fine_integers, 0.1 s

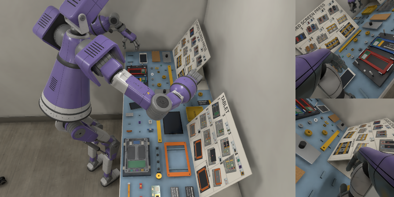R 488 -384 88, 13 -9 -99, 70 72 3, 21, tips 16 21 106, 17 71 107, 6 43 73, -10 40 65. L 481 130 122, 0 1 -100, -50 86 1, 64, tips 15 -7 125, 24 -86 125, 7 -86 125, -10 -40 66. Base. Camera -406 -934 1112, 48 48 -74, 71 -70 0
48752,-38439,8827,11275,27603,-544,2094,1599,2124,10585,1682,7101,10699,615,4336,7302,-1023,4017,6521,48085,12971,12172,-8173,30320,110,6412,1471,-699,12458,2425,-8633,12533,657,-8590,12517,-1018,-4021,6565,0,0,0

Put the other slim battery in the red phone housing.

52080,-44542,8437,11265,27255,-745,2302,1704,2047,10627,1661,7320,10740,592,4337,7461,-1023,4018,6649,48086,12980,12160,-8175,30324,114,6418,1455,-706,12461,2421,-8582,12532,654,-8574,12520,-1022,-4092,6531,10,15,-2
